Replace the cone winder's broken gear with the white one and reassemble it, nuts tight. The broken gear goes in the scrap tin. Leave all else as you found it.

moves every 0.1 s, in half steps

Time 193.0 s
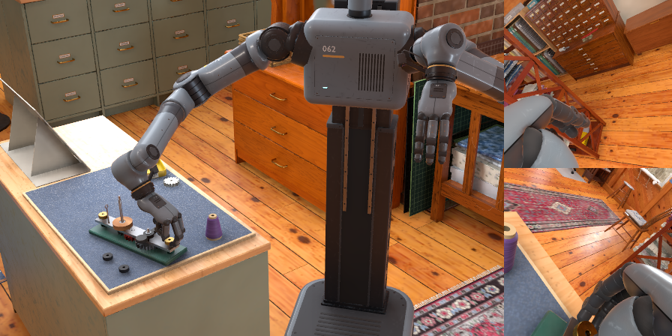C527 R435756651500600499581500441019t518529623i525565624m506565624r486542557e453685743 L587665591501600501529499596096t517513622i529394623m506393625r482393621e667663650

R502500500500512500500t500499500i500501500m500501500
R502502500500554500500t500499500i500502500m500501500
R502502502500594502500t500499500i500502500m500503500
R504500504500602502500m500501500e523520560
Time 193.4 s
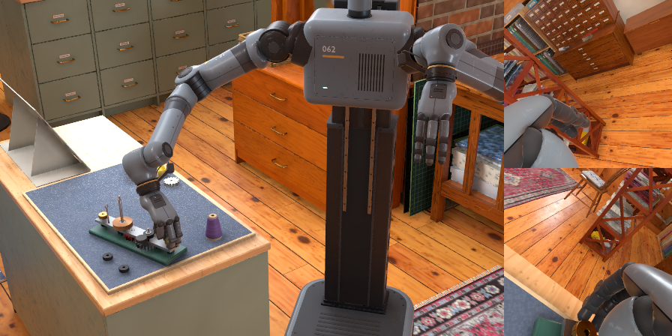C527 R435756651499600501545501411024t518527624i525567624m506567624r486542557e453684752 L587665590501600501529499596096t517513622i529394623m506393625r482393621e667663650

R504498504498598500500i500501500e538544545
R504500502496596500500
R504500500498594502500e559572509
R504500498498594502500m500499500
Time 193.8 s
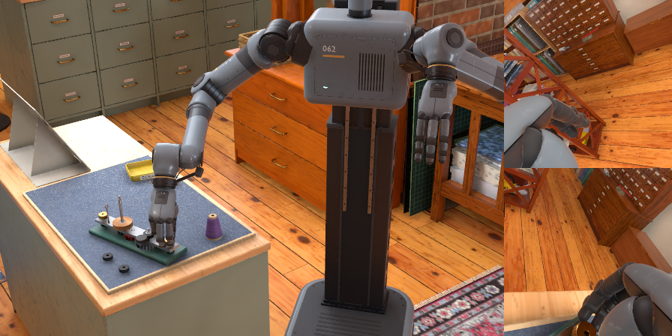C527 R436756651500600500476500403024t518526624i525568624m506567623r486542557e464694763 L587665591501600501529499596096t517513622i529394623m506393625r482393621e667663650

R504502500498604502500
R504500500500612502500
R502500500500616502500
R502502500502618502500t500499500r500500501
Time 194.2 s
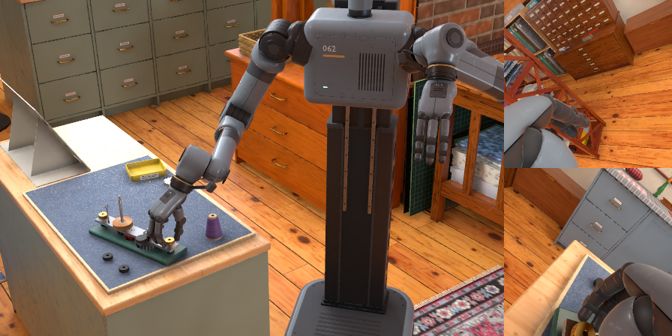C527 R435756651501600499412500453024t518526624i525568624m506566623r486542557e484713755 L587665591501600501529499596096t517513622i529394623m506393625r482393621e667663650

R502502498502618502500e552538369
R502500498502618502500t500499499
R502500500502616502500
R506500502502604502500t500501499
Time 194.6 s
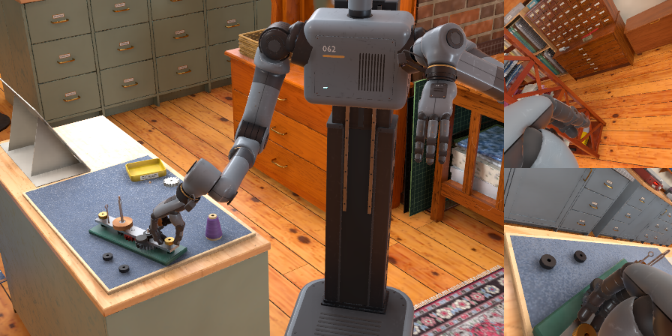C527 R435757651500600498408501538025t517525623i525568624m506566623r487542558e495719731 L587665591501600501529499596096t517513622i529394623m506393625r482393621e667663650

R506500502504562502500
R506500502504522500500m500501500r500499501
hold
Rt500500501
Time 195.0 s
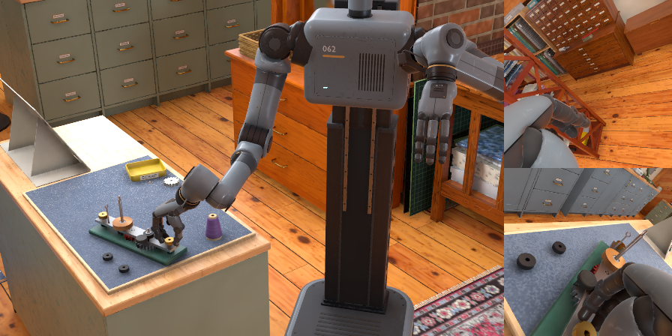C527 R435757651500600499416500555025t517526623i525568624m506567624r487541558e497718722 L587665591501600501529499596096t517513622i529394623m506393625r482393621e667663650

Rt499501501i500497500m500498501r500499508
Rt499503501i500496500m500497501
Rt500501500i500499500m500501501
Rt500505498i500499499m500500499r500500501
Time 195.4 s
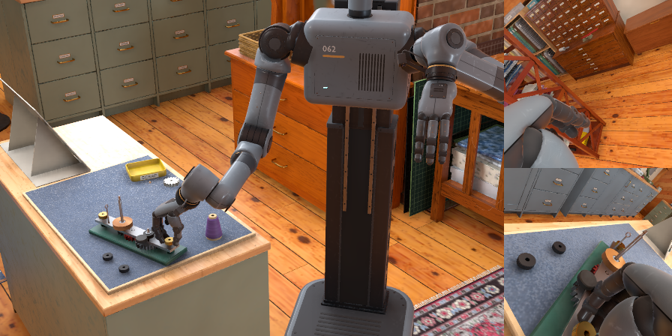C527 R435757651500600500416500555023t517527624i525566625m506566625r487541566e497718722 L587665591501600501529499596096t517513622i529394623m506393625r482393621e667663650

R502502502500488500500t501509498i500497499m500498499r500500497
R500502504498446500500t501510497i500496499m500496498e477502538
R500502506498406500500t501506499m500497499r500500497
R500502506500388500500t500507498i500496499m500496498r500500497
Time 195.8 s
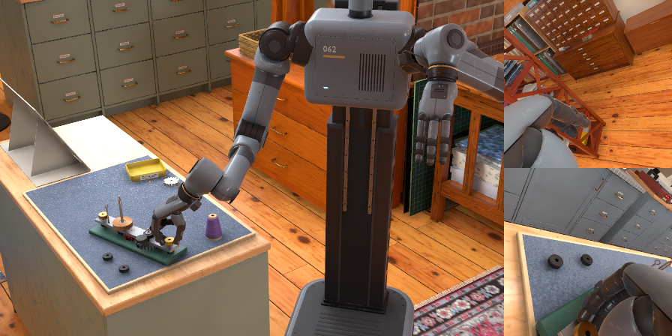C527 R435757651500600500400500509020t518529623i525565624m506566624r487540563e494719734 L588665591501600501529499596096t517513622i529394623m506393625r482393621e667663650

R500502506500384500500t500508498i500495499m500495499e445478595
R500502506498382500500t500510498r500500497
R500502506498382498500t500511497m500495499r500500497
R500502506498384498500
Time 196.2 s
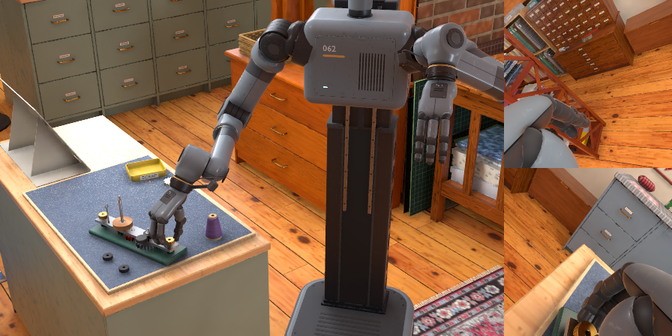C527 R436756651500600500431500428019t518530623i525565624m506566624r487541559e482712757 L587665591501600501529499596096t517513622i529394623m506393625r482393621e667663650

R498502504498386498500r500501498
R498502504498394498500
R496500504498404498500
R496502504500408500500r500501499
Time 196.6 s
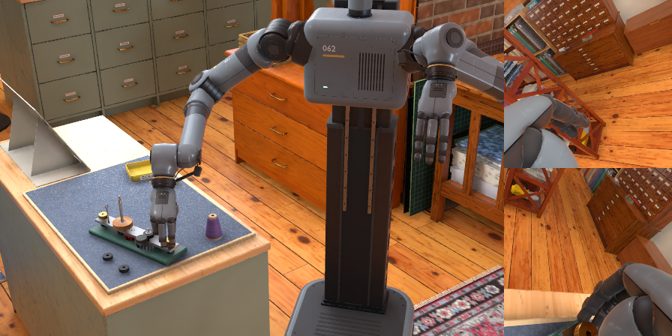C527 R436756651499600500501500400019t518530623i525564624m506566624r487542558e462692763 L587665591501600501529499596096t517513622i529394623m506393625r482393621e667663650

R496502504500410500500e446454432
R496500502500408498500
R496500502500400498500
R498500500498396498500
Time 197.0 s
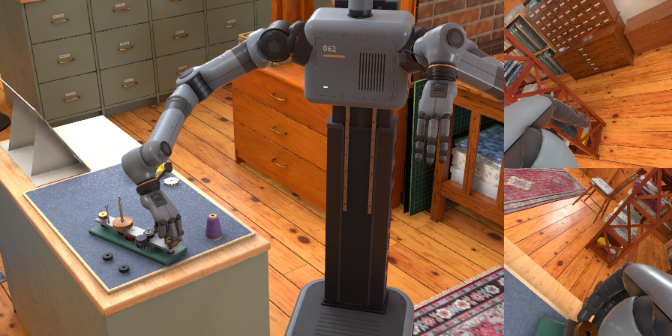C527 R435756651499600499567501426019t518530623i525565624m506566624r487542557e454685751 L588665591501600500529499596096t517513622i529394623m506393625r482393621e667663650

R500500500500432496500t498510498m500495498
R500500500500474498500t499507498i500497499m500496498
R502500500500496500500t499503500i500499500m500499500
R502500500500510500500t500500499i500501500m500501500
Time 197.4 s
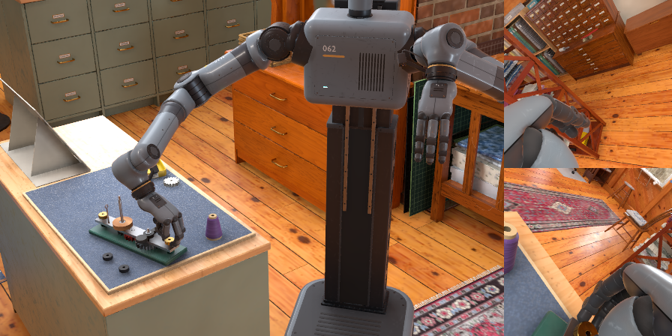C527 R435756651500600499580500440020t518529623i525565624m506566624r487542557e453685743 L587665591501600501529499596096t517513622i529394623m506393625r482393621e667663650

R500502500500550500500t500499500i500502500m500502500
R500502502500592500500t500499500i500502500m500502500
R504502504500604500500e519516559
R504498504498598500500e534538543
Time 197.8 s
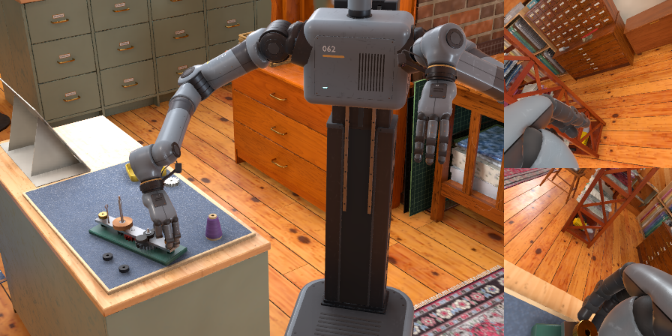C527 R435756651500600501530501405024t518527623i525567624m506568624r487542557e455685756 L587665591501600501529499596096t517513622i529394623m506393625r482393621e667663650

R504498502498594500500
R504500500498594502500e557572510
R502500498498594502500
R502502500500602502500
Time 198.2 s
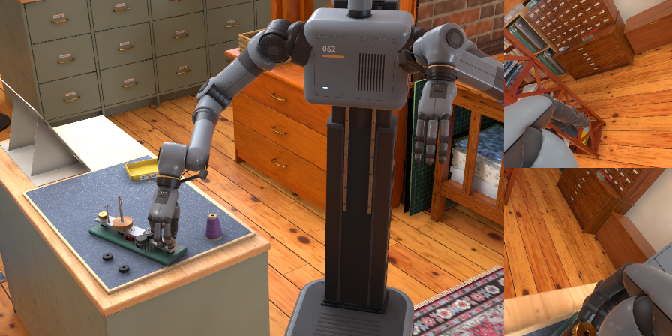C527 R435756651501600500460500408024t518527623i525567624m506568624r487542557e468699764 L587665591501600501529499596096t517513622i529394623m506393625r482393621e667663650

R502502500500612502500t500500499
R504500500500616502500
R504500500500618502500t500501499
R502502498502618502500t500501500
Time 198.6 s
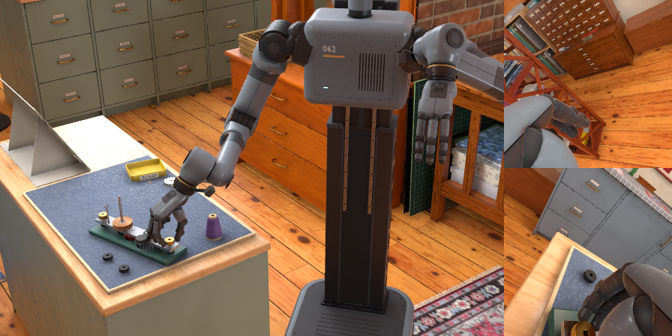C527 R435756651501600498404500472024t518527623i525567624m506568624r487542557e487716751 L587665591501600501529499596096t517513622i529394623m506393625r482393621e667663650

R502502500502618502500t499498501i500498500m500498500r500498510e543520358
R502500500502618502500t499500500i500499500m500499500
R502500500504608502500t500505499i500498499m500498499r500499507
R506500502504566502500t501511498i500496499m500496499r500501498
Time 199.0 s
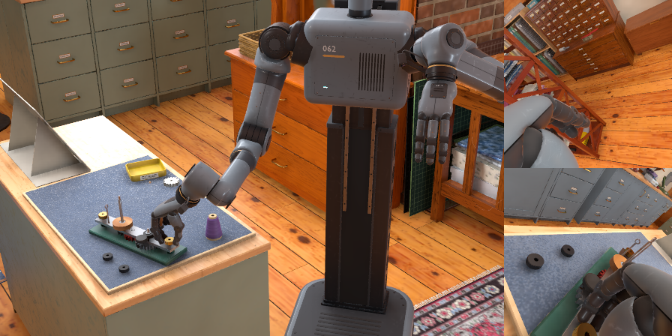C527 R435757651500600498414501550022t517527623i525565624m506566624r487540566e496718726 L587665591501600501529499596096t517513622i529394623m506393625r482393621e667663650

R506500502502524502500t501513498i500495499m500495499r500500497
Rt501510498m500495499r500500497
R502500506502496498500t500507498i500495499r500500497
R502502504502466498500t500506498i500496499
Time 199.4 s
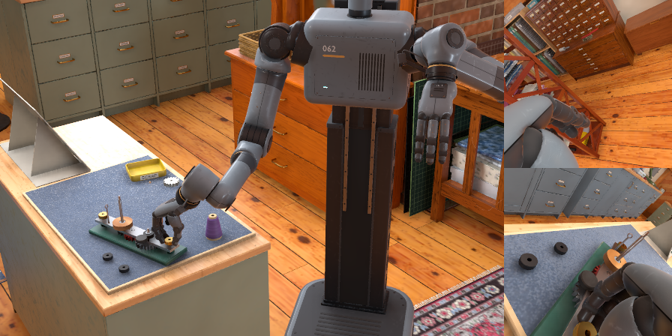C527 R435757651500600499414501550020t517529623i525565624m506566624r487541561e497718722 L587665591501600501529499596096t517513622i529394623m506393625r482393621e667663650

R502502504500434500500t500508498i500495499m500495498r500500497e474502550
R502500506498420500500t500509498m500495498r500501497
R502500506500422500500t500510498i500495499
R502500504500450500500t500511498i500494499m500495499r500501498
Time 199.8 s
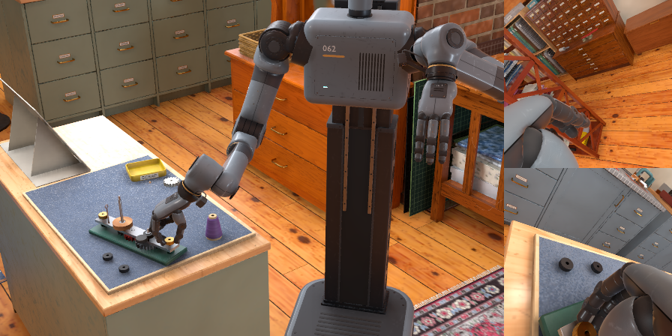C527 R435756651500600500400500498019t518529623i525564624m506565624r487542558e493718739 L587665591501600501529499596096t517513622i529394623m506393625r482393621e667663650

Rt500508498i500495499m500496499
Rt500502499i500498499m500499499r500500501
R500502504500506500500t500499500i500501500m500501500
R500502504500534500500t500499500i500502500
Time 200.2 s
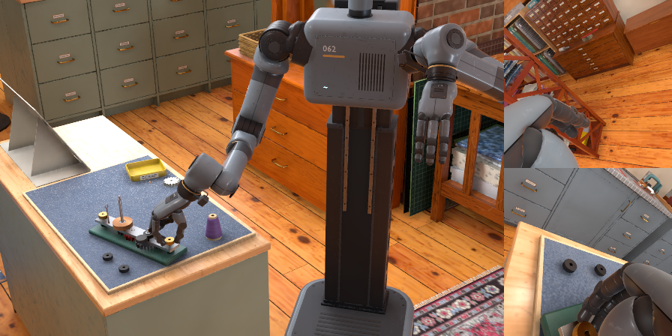C527 R435757651500600500400500500022t518527623i525565624m506566624r487542558e492718741 L587665591501600501529499596096t517513622i529394623m506393625r482393621e667663650

R500500502500566500500t500499500i500502500m500502500
R502500500500580500500e514492393
R502502500500576502500
R502502502502548502500
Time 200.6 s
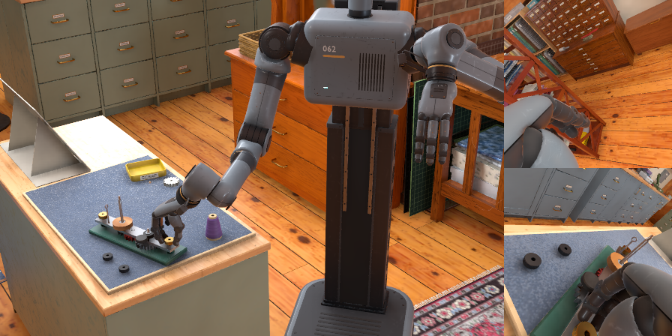C527 R435757651500600499412500548024t517526623i525567624m506567624r487542559e497718725 L587665591501600501529499596096t517513622i529394623m506393625r482393621e667663650

hold
R502498504500502500500
hold
hold
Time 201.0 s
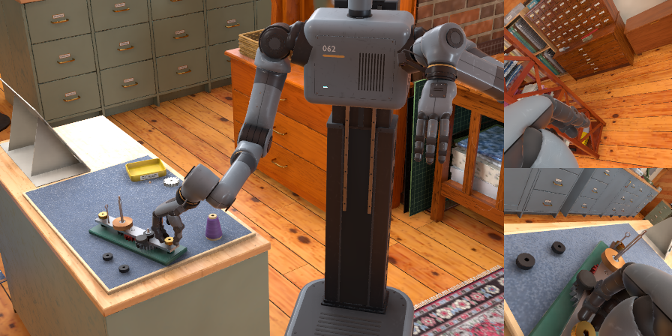C527 R435757651500600499416500555024t518527623i525567624m506567624r487542559e497718722 L587665591501600501529499596096t517513622i529394623m506393625r482393621e667663650

hold
Rt499504500i500496500m500496500r500498508
hold
Ri500501500
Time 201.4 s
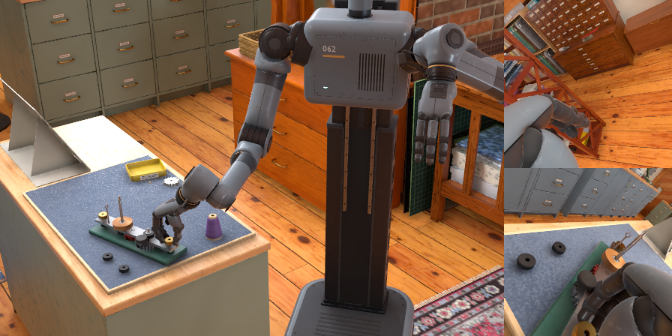C527 R435757651500600500416500555021t517528624i525566625m506566624r487540566e497718722 L587665591501600501529499596096t517513622i529394623m506393625r482393621e667663650

Ri500499500m500500499
Rt501510497i500496498m500497498r500501498
Rt502515496i499492498m500495498r500500497
R500502504500474500500t501511497i500494499m500495499
R498502504498428500500t501511497r500500497
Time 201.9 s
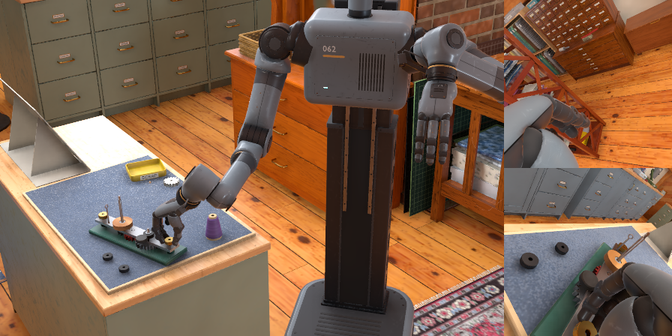C527 R435757651500600500412500548019t517530623i525565624m506565624r487540564e497718724 L587665590501600501529499596096t517513622i529394623m506393625r482393621e667663650

R500500504498396500500t501511497i500494499m500494499r500500497e461500589
R500500504500384500500t502514496i500494498m500494498
R500502504500382500500t502516495i499493497m500493497r500500497
R500502504498382498500t501517495i499493498e432460582
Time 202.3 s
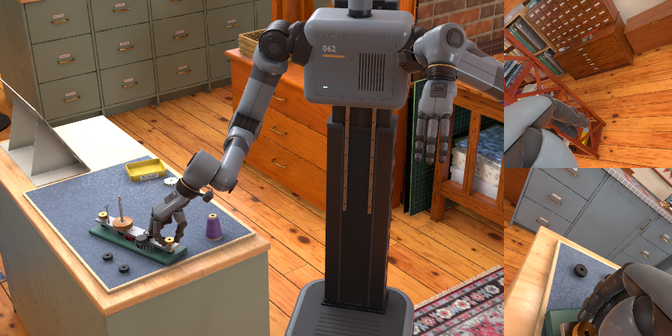C527 R435756651500600500406500467018t518529623i525564624m506564624r487540561e489716748 L587665591501600501529499596096t517513622i529394623m506393625r482393621e667663650

R500502504498382498500r500501497
R500500504498384500500
R498500504498390500500
R498500504498398498500r500501499
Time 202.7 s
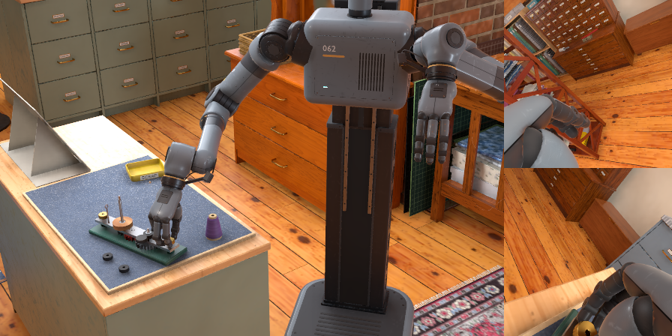C527 R436756651499600500464500407018t517530623i525564624m506565624r487541558e470701763 L587665591501600501529499596096t517513622i529394623m506393625r482393621e667663650

R498502504498404498500
R498502504500408498500e433438441
R498500504500410498500r500501499
R498500502500404498500
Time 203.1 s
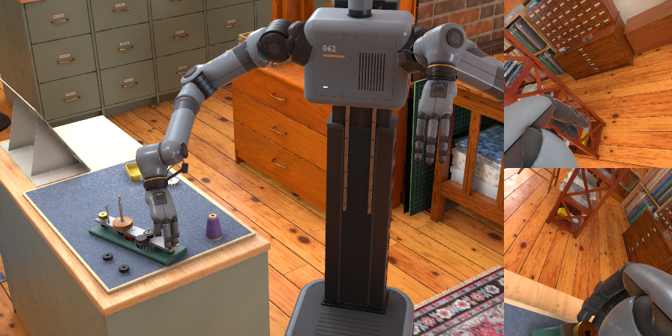C527 R436756651499600500534500406018t517530623i525564624m506565624r487542557e456686757 L588665591501600501529499596096t517513622i529394623m506393625r482393621e667663650

R500500502500396498500
R500498500500410498500
R502498500500452498500
R502498502500486498500
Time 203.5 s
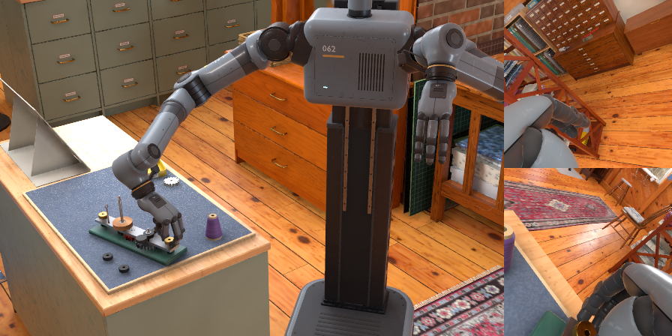C527 R435755651499600499580500440018t518530623i525565624m506565624r486543556e453685743 L587665591501600501529499596096t517513622i529394623m506393625r482393621e667663650

hold
hold
hold
hold
R502498502
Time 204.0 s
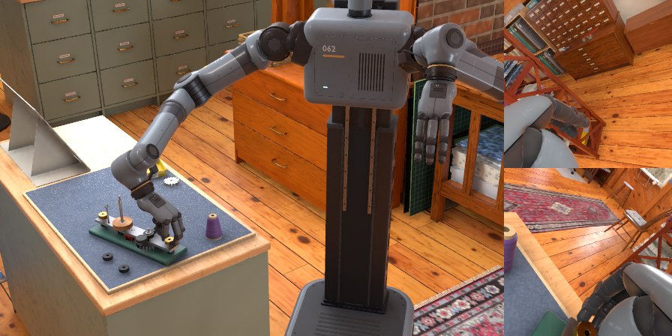C527 R435755651500600499581500441018t517530623i525565624m506565624r486543556e453685742 L587665591501600501529499596096t517513622i529394623m506393625r482393621e667663650

R502496502
R502496502
R502494502
R502492502
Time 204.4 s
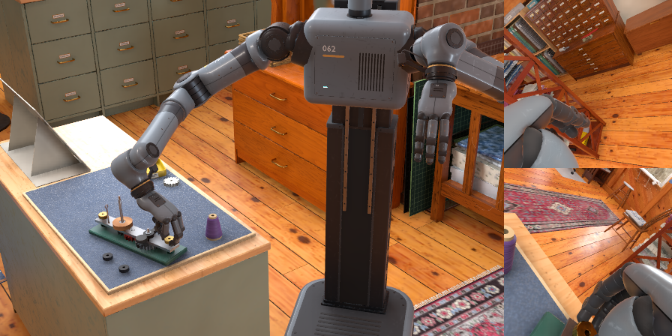C527 R435754651500600499581500441018t517530623i525565624m506565624r486543556e453685743 L587665591501600501529499596096t517513622i529394623m506393625r482393621e667663650

R502492502
R502492502
R502490504
hold
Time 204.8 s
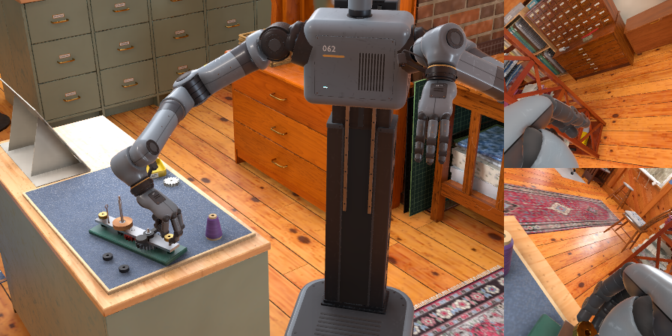C527 R435752651500600499581499441018t517530623i525565624m506565624r486543556e452684743 L587665591501600501529499596096t517513622i529394623m506393625r482393621e667663650

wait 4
R502500506
hold
hold
hold
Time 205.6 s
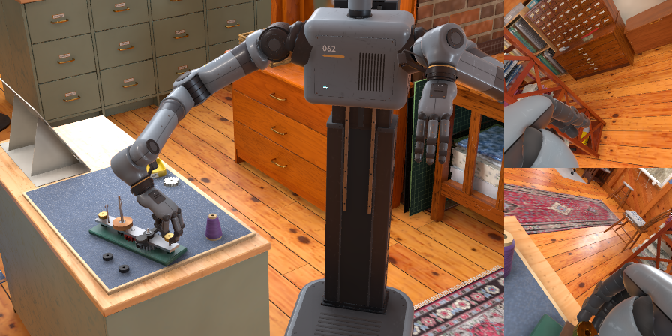C527 R435752651500600499581499441018t517530623i525565624m506565624r486543556e452684743 L587665591501600501529499596096t517513622i529394623m506393625r482393621e667663650

R500482504
R500464504
R503444508500502500500
R503434516500506500500
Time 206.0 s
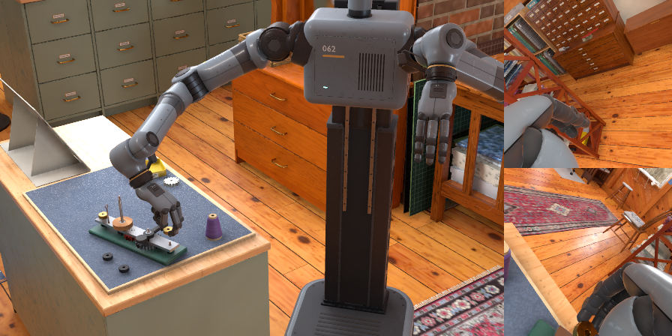C527 R435745651500600499581500441018t517530623i525565624m506565624r486543556e451681746 L587665591501600501529499596096t517513622i529394623m506393625r482393621e667663650

R505448544500516500500
R508470576500526500500
R510490600498534498500
R513504609498538498500
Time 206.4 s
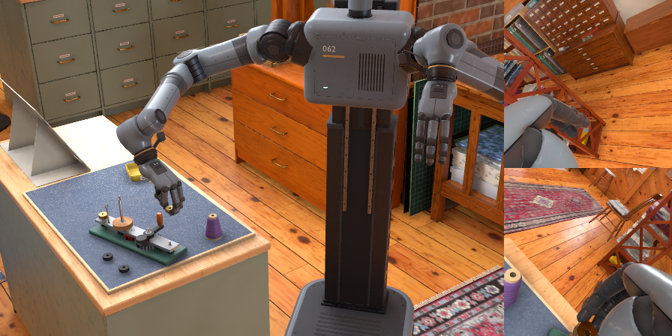C527 R437737665499600499569500428018t517530623i525565624m506565624r486543556e452673765 L587665590501600501529499596096t517513622i529394623m506393625r482393621e667663650

R515516611500540498500
R515524607502540500500
R514542601502536500500
R513558591500532498500
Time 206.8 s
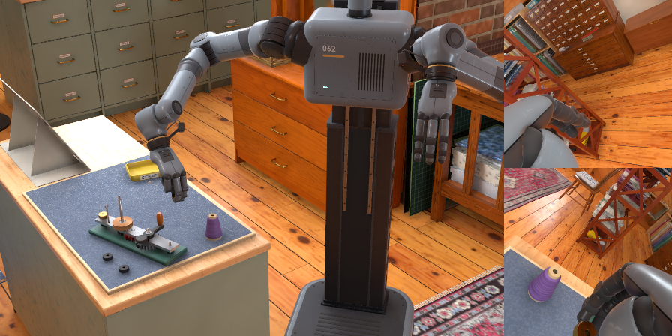C527 R439743687499600499545500411018t517530623i525565624m506565624r486543556e464669788 L587665591501600501529499596096t517513622i529394623m506393625r482393621e667663650

R513568581500528498500
R510570573500526500500
R508566554500518500500
R507562536500512500500
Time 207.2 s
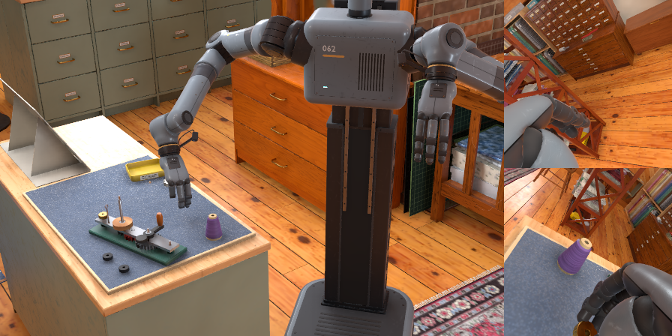C527 R441756701500600499528499404018t517530623i525565624m506565624r486543556e475672797 L587665591501600501529499596096t517513622i529394623m506393625r482393621e667663650

R503548518
R501534508
R500518504
R502508504
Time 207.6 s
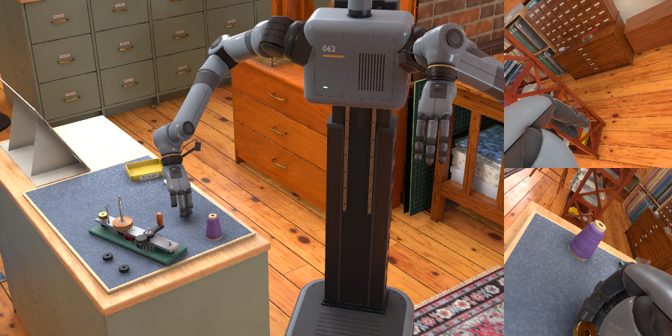C527 R441766705500600499525499403018t517530623i525565624m506565624r486543556e476676797 L587665591501600501529499596096t517513622i529394623m506393625r482393621e667663650

hold
hold
hold
hold
R502500500
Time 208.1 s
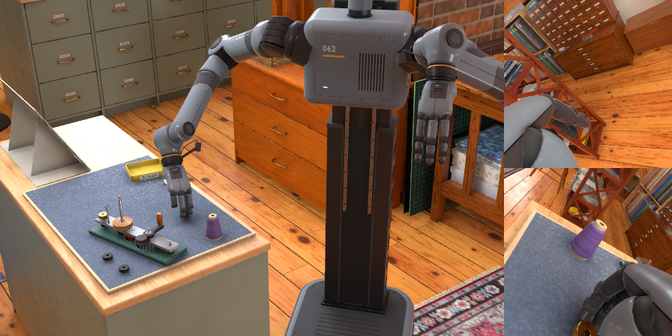C527 R441766705500600499525499403018t517530623i525565624m506565624r486543556e476676797 L587665591501600501529499596096t517513622i529394623m506393625r482393621e667663650

R502498500
hold
hold
hold
R500504502
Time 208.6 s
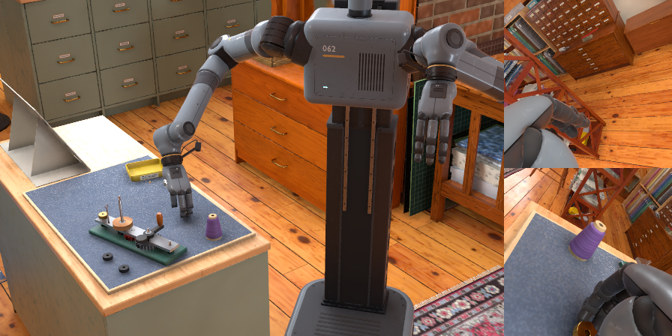C527 R441765704500600499525499403018t517530623i525565624m506565624r486543556e476676797 L587665591501600501529499596096t517513622i529394623m506393625r482393621e667663650

R500506502
R502506504
R502506504
R502506502
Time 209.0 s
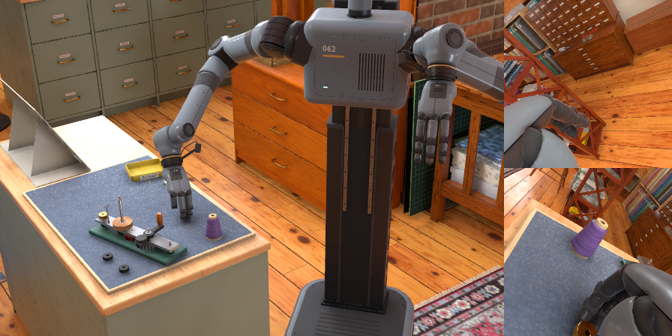C527 R441767704500600499525499403018t517530623i525565624m506565624r486543556e476676796 L587665591501600501529499596096t517513622i529394623m506393625r482393621e667663650

hold
R502504502
R502506504
R500500502 L502502504
hold
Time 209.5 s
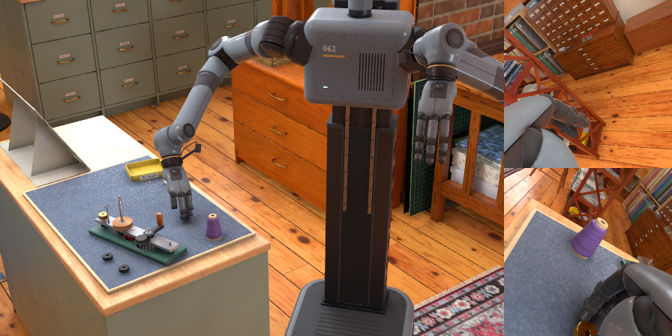C527 R441767704500600499525499403018t517530623i525565624m506565624r486543556e476677796 L587665591501600501529499596096t517513622i529394623m506393625r482393621e667663650

hold
R502500504
hold
hold
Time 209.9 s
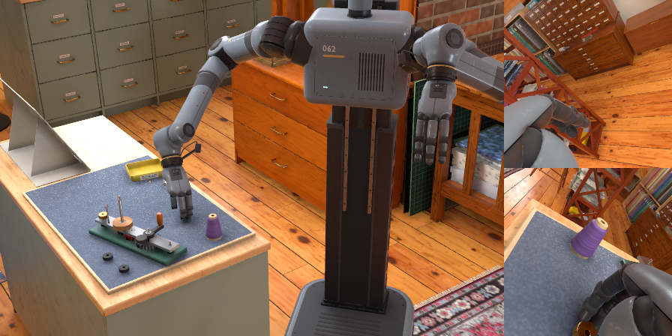C527 R441767704500600499525499403018t517530623i525565624m506565624r486543556e476676796 L587665591501600501529499596096t517513622i529394623m506393625r482393621e667663650

Rt501511497i500494498m500495499
Rt500503499i500498499m500499499
Rt500499500i500501500m500501500
Rt500499500i500501500
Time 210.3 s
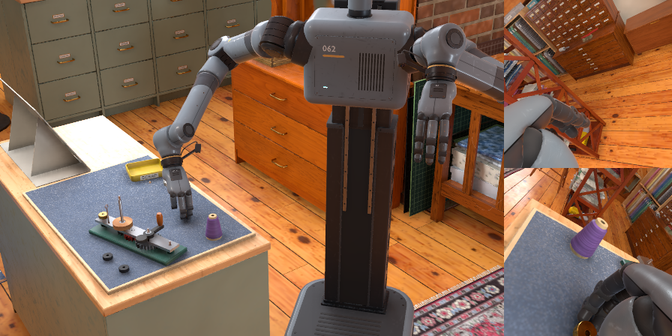C527 R441767704500600499525499403021t517529623i525566624m506566624r486543556e476676796 L587665591501600501529499596096t517513622i529394623m506393625r482393621e667663650

Rt500498500i500502500m500502500
Rt500498500i500503500m500502500
Rt500495500i500505500m500505500r500499502
Rt500495500r500499505
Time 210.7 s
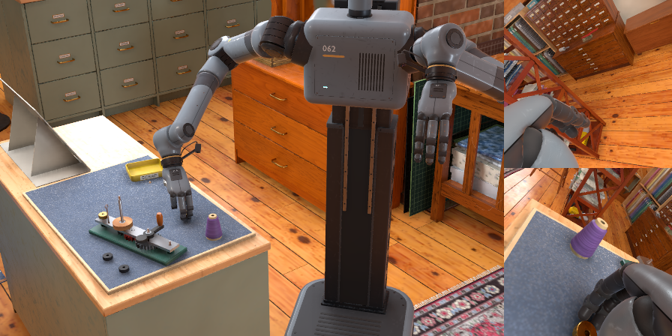C527 R441767704500600499525499403028t517525623i526570624m506570624r487542557e476676796 L587665591501600501529499596096t517513622i529394623m506393625r482393621e667663650

Rr500499505
Rr500499505
Rr500499505
Rr500499505
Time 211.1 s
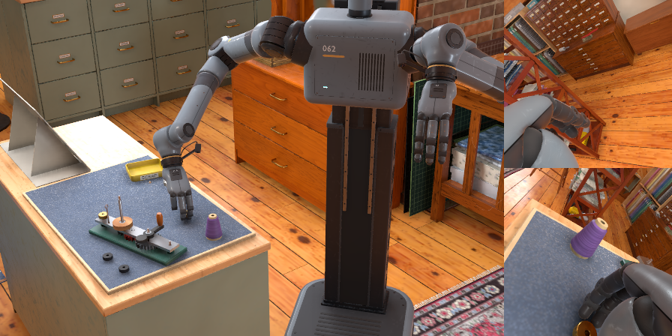C527 R441767704500600499525499403033t517523623i526571624m506572624r487541563e476676796 L587665591501600501529499596096t517513622i529394623m506393625r482393621e667663650

hold
hold
R502486502
R502466502
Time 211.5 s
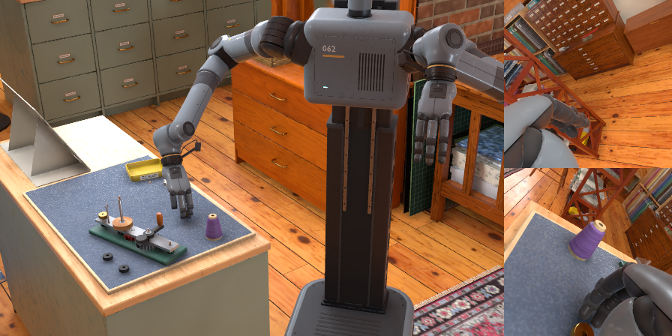C527 R441764704500600499525499403033t517522623i526571624m506572624r487540567e476676797 L587665591501600501529499596096t517513622i529394623m506393625r482393621e667663650

R502448504
R502436504
R502424502
R502416502e506502504
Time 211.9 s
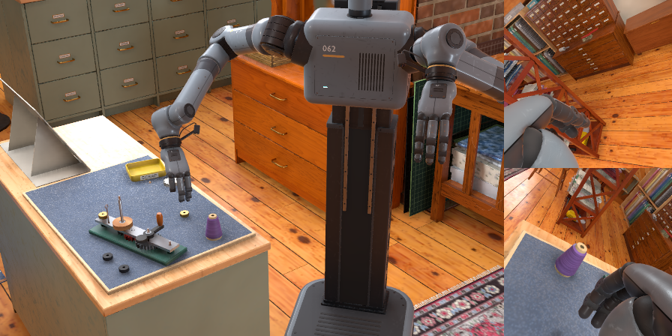C527 R441749704499600499525499403033t517522623i526571624m506572624r487540567e478669800 L587665591501600501529499596096t517513622i529394623m506393625r482393621e667663650

R504414502e522534500
R504416502e521550492
R502416500e513554483
R502416502e495530482
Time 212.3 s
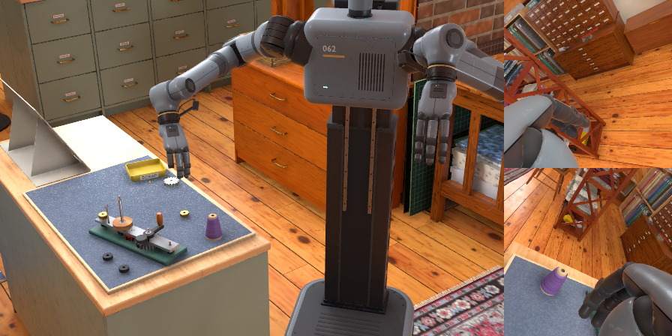C527 R442730704499600498525499403033t517522623i526572624m506572624r487540567e487677803 L587665591501600501529499596096t517513622i529394623m506393625r482393621e667663650

R502424502e477504484
R502436502e469496484
R500452502e472510478
R502468502e478526474
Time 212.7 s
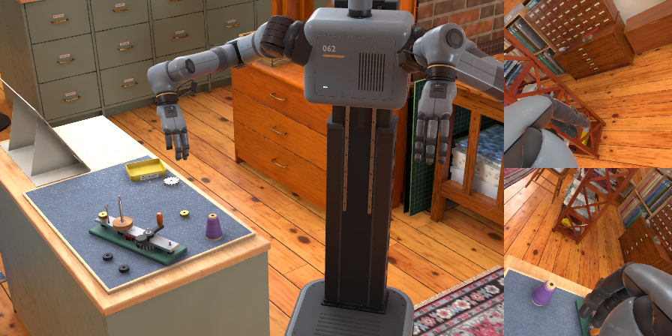C527 R442717704499600499525499403033t517522623i526572624m506572624r487540567e487678802 L587665591501600501529499596096t517513622i529394623m506393625r482393621e667663650

R502484502e476520476
Re474508482
hold
R502502502
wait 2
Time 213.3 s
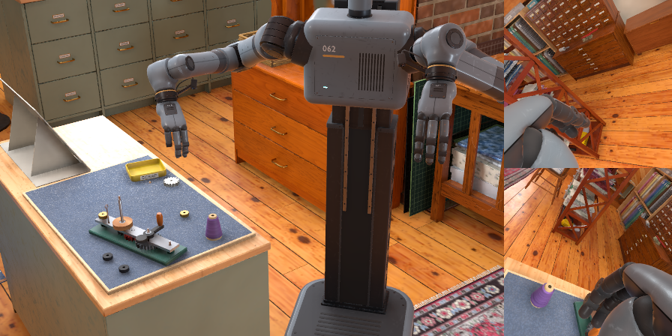C527 R442715704500600499525499403033t517522623i526572624m506572624r487540567e488681801 L587665591501600501529499596096t517513622i529394623m506393625r482393621e667663650

R500500502500502500500
R492502503502506500500
R476504504502512502500e472514476
R460506503504520504500e471528466
